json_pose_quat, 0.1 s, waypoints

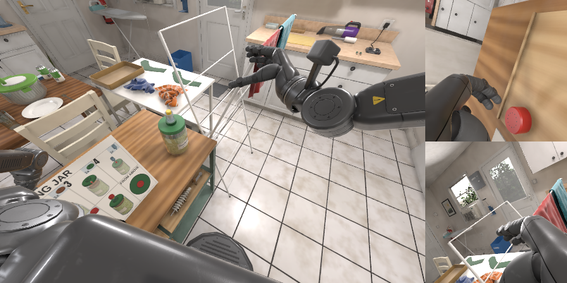R 451 68 532, 25 93 -27, 93 -15 33, 96, tips 15 -12 123, 21 106 124, 4 106 125, -13 107 122, -28 104 102. L 28 717 76, -25 -36 -90, 82 -58 1, 59, tips 15 -10 124, 24 -84 125, 6 -84 125, -10 -40 66, -21 -39 59. Base. Camera 63 26 703, 61 19 -77, 29 -96 0
{"right": {"position": [0.451, 0.068, 0.532], "rotation": [0.279, -0.539, -0.588, -0.535], "gripper": 0.096, "thumb": [0.015, -0.012, 0.123], "index": [0.021, 0.106, 0.124], "middle": [0.004, 0.106, 0.125], "ring": [-0.013, 0.107, 0.122], "little": [-0.028, 0.104, 0.102]}, "left": {"position": [0.028, 0.717, 0.076], "rotation": [0.108, 0.865, 0.447, -0.198], "gripper": 0.059, "thumb": [0.015, -0.010, 0.124], "index": [0.024, -0.084, 0.125], "middle": [0.006, -0.084, 0.125], "ring": [-0.010, -0.040, 0.066], "little": [-0.021, -0.039, 0.059]}, "base": [0.000, 0.000, 0.000]}

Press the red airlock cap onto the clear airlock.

{"right": {"position": [0.451, 0.068, 0.531]}, "left": {"position": [0.014, 0.721, 0.067], "rotation": [0.111, 0.855, 0.466, -0.198], "thumb": [0.015, -0.009, 0.124]}, "base": [0.000, 0.000, -0.001]}
